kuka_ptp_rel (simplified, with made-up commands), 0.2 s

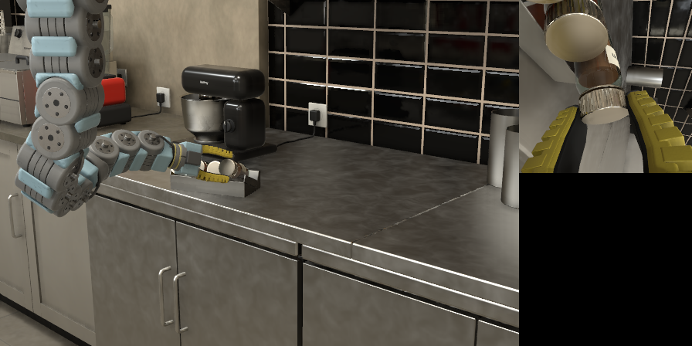R joints -30 0 -16 27 -87 -18 130, 634 130 89, 88 -38 -30, 37 14 92, 41. Torso joints 323. Camera -635 -1213 557, 69 67 -25, 69 -72 -1

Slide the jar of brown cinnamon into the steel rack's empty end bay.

PTP_REL {A1 2.07, A2 1.12, A3 1.46, A4 -1.73, A5 0.68, A6 -0.14, A7 3.75}
GRIP(32.3)
